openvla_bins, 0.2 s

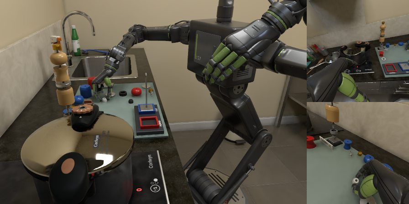R -230 -17 1084, 15 98 11, -92 18 -35, 9, tips 16 29 123, 16 63 123, 6 44 71, -10 40 63, -21 39 57. L 181 -80 585, -17 68 71, 90 -19 40, 96, tips 15 12 123, 21 -106 124, 4 -106 125, -13 -107 122, -28 -104 102. Base. Camera 487, 0 -90 -44

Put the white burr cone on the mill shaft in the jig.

128 128 128 128 128 128 56 128 124 129 128 133 129 128 128 129 128 128 129 128 128 129 128 128 128 128 128 128 255 128 128 128 128 128 128 128 128 128 128 128 128 128 128 128 128 128 128
